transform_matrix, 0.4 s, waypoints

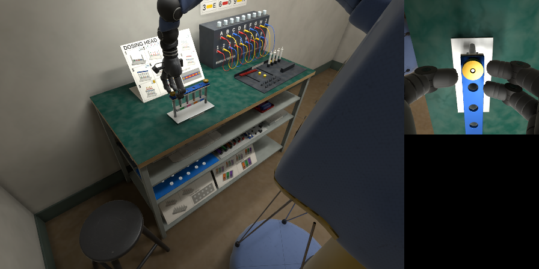R 727 84 942, 0 -1 -100, 99 -16 0, 33, tips 0 -28 158, 15 27 160, -15 27 160. Base. Camera 26 554 1474, 54 -49 -68, -67 -74 -1
matrix: 0.163 0.987 0.000 0.727 0.987 -0.163 -0.006 0.084 -0.006 0.001 -1.000 0.942; gripper: 0.033; thumb: 0.000 -0.028 0.158; index: 0.015 0.027 0.160; middle: -0.015 0.027 0.160
base: 0.000 0.000 0.000

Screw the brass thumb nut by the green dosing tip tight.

matrix: 0.164 0.987 0.001 0.727 0.987 -0.164 -0.005 0.094 -0.005 0.002 -1.000 0.942
